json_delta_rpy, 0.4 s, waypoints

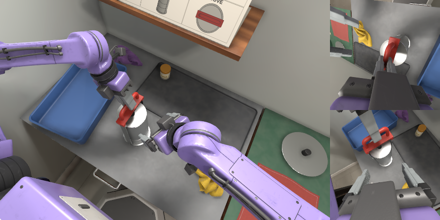R 393 35 266, 17 59 -79, 96 -28 0, 94. L 413 155 260, 4 -41 -91, -8 91 -41, 11. Base. Camera 219 -79 798, 40 22 -89, 55 -84 4

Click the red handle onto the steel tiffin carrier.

{"right": {"position": {"x": 0.9, "y": -0.1, "z": -0.4}}, "left": {"position": {"x": 3.4, "y": -4.0, "z": -3.9}, "rotation": {"roll": 0.0, "pitch": 0.0, "yaw": -0.5}, "grip": 0.01}}
